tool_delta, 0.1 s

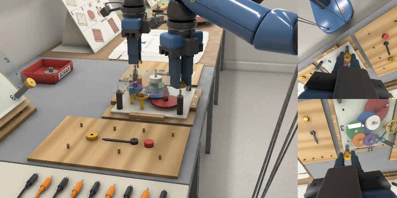R -46 337 1058, 0 100 0, -20 0 -98, 24. L 73 337 864, 0 100 -1, -83 0 -55, 23. Base. Camera 440, -1 40 91, 100 1 0

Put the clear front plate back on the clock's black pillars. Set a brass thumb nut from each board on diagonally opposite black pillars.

R500500503500500500476 L499500503500500500477 B500500500
